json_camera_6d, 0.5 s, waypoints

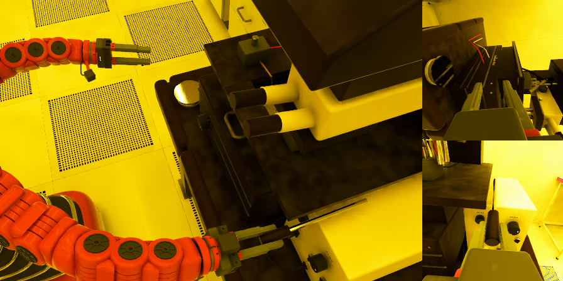R 125 194 762, 89 -10 44, 34 79 -50, 22. L -188 -245 1098, 98 2 18, 16 -54 -82, 36. Camera 995, 0 -54 -84
{"right": {"position": [0.125, 0.194, 0.762], "rotation": [0.295, -0.599, -0.744, 0.339, 0.794, -0.504], "gripper": 0.022}, "left": {"position": [-0.188, -0.245, 1.098], "rotation": [-0.085, -0.839, 0.538, 0.158, -0.545, -0.824], "gripper": 0.036}}

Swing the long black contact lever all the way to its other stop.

{"right": {"position": [0.125, 0.182, 0.743], "rotation": [0.392, -0.605, -0.693, 0.339, 0.795, -0.503], "gripper": 0.018}, "left": {"position": [-0.187, -0.245, 1.098], "rotation": [-0.085, -0.839, 0.538, 0.158, -0.545, -0.824], "gripper": 0.036}}
